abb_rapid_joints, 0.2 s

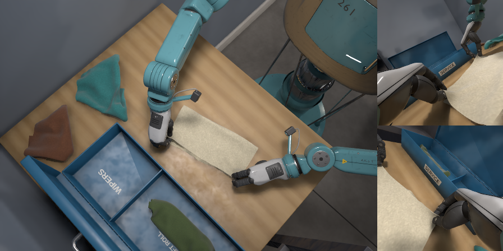R joints 46 22 -38 66 46 -62 3, 581 -183 876, -16 11 -98, 93 34 -12, 1, tips 15 39 124, 21 55 126, 4 55 126. L joints 35 29 -68 90 -26 -27 88, 526 40 877, 41 -38 -83, -82 24 -52, 1, tips 15 -38 125, 21 -53 126, 4 -54 125. Torso joints 388. Base. Camera 716 22 1773, -21 -20 -96, -70 72 1
T_ROB_R: MoveAbsJ [45.7,22.1,-37.7,65.6,46.4,-61.5,3.0], vmax, fine, tool0;
T_ROB_R: g_MoveTo 1.4;
T_ROB_R: Set_thumb [15.1,38.7,124.4];
T_ROB_R: Set_index [21.1,55.2,125.8];
T_ROB_R: Set_middle [4.1,54.9,125.5];
T_ROB_L: MoveAbsJ [35.2,29.0,-67.9,89.5,-26.3,-27.1,87.7], vmax, fine, tool0;
T_ROB_L: g_MoveTo 0.7;
T_ROB_L: Set_thumb [14.9,-37.8,125.0];
T_ROB_L: Set_index [20.5,-52.7,125.5];
T_ROB_L: Set_middle [3.9,-54.3,125.5];
Set_torso [388.0];
Set_base [0.0,0.0,0.0];

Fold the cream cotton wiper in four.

T_ROB_R: MoveAbsJ [46.3,22.3,-37.5,65.5,46.8,-62.0,2.6], vmax, fine, tool0;
T_ROB_R: g_MoveTo 7.2;
T_ROB_R: Set_thumb [15.1,36.7,124.4];
T_ROB_R: Set_index [21.1,57.2,125.8];
T_ROB_R: Set_middle [4.1,56.9,125.5];
T_ROB_L: MoveAbsJ [35.0,30.3,-67.5,90.4,-26.1,-26.6,87.7], vmax, fine, tool0;
T_ROB_L: g_MoveTo 6.5;
T_ROB_L: Set_thumb [14.9,-37.8,124.0];
T_ROB_L: Set_index [21.5,-57.7,125.5];
T_ROB_L: Set_middle [3.9,-56.3,125.5];
Set_base [0.1,0.0,0.0];
